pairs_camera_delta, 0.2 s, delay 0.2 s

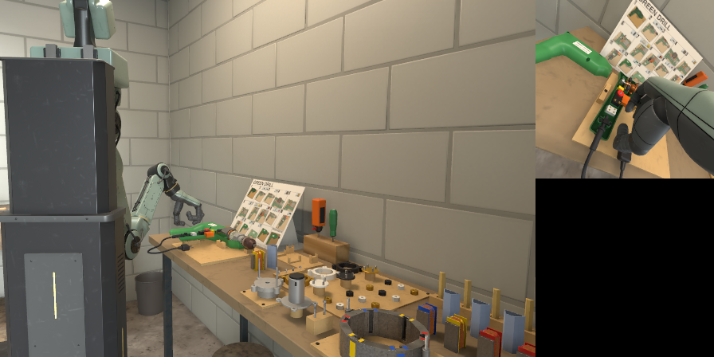R -333 201 1555, 0 100 8, 88 -4 48, 16, tips 22 32 129, 23 81 130, 8 52 89, -13 48 79. Base. Camera 431, 1 -100 -9

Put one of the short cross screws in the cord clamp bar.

position x=+71 y=+7 z=-64 rotation rx=-4.2 ry=+8.5 rz=-2.0 grip=-5 thumb thumb_x=+0 thumb_y=+3 thumb_z=+0 index index_x=+0 index_y=-5 index_z=+0 middle middle_x=+0 middle_y=+0 middle_z=-1 ring ring_x=+0 ring_y=+0 ring_z=+0 | base forward=+0 left=+0 turn_left=+0.0
